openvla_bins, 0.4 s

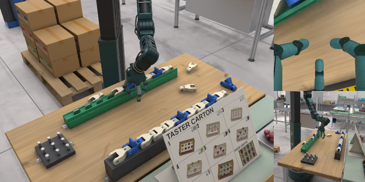R 1 22 1388, 5 81 59, 95 15 -28, 46, tips 0 -31 152, 27 16 152, -27 16 153. Base. Camera 921, -4 -80 -59

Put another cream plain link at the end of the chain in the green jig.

152 138 132 129 175 159 81 128 128 128 128 128 128 128 128 128 128 128 128
